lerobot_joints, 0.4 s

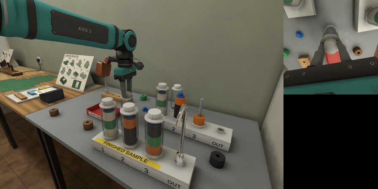R joints 10 -5 105 0 80 -99, 596 -98 164, 0 0 -100, -100 2 0, 36. Camera 83 -430 396, 83 41 -37, 44 -90 -1
{"j1.pos": 10.4, "j2.pos": -5.0, "j3.pos": 104.6, "j4.pos": -0.1, "j5.pos": 80.4, "j6.pos": -99.1, "grip.pos": 33}

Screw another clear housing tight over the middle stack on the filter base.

{"j1.pos": 11.4, "j2.pos": -4.5, "j3.pos": 93.6, "j4.pos": 0.0, "j5.pos": 90.9, "j6.pos": -101.4, "grip.pos": 24}
